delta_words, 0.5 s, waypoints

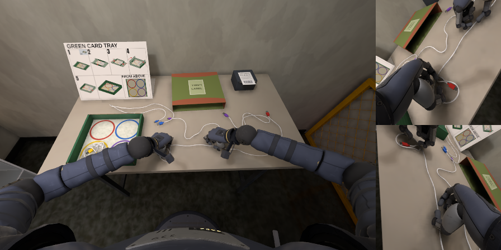R 119 665 352, -1 100 1, -76 -1 65, 3, tips 18 34 106, 18 60 108, 6 44 74, -10 40 66, -21 39 59. L -98 648 322, 1 100 0, -44 0 -90, 7, tips 18 -31 107, 18 -63 108, 7 -43 74, -10 -40 65, -22 -40 58. Base. Head 0 54. Camera 1461, 0 81 58, 100 0 0

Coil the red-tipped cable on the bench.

R down 3 tipaway 0 open 1t500500500i499503501m500500500r500500500l500500500 L left 6 up 6 near 1 cw 35 open 22t497514500i498485500m500500500r500500501l501501501 B500500500
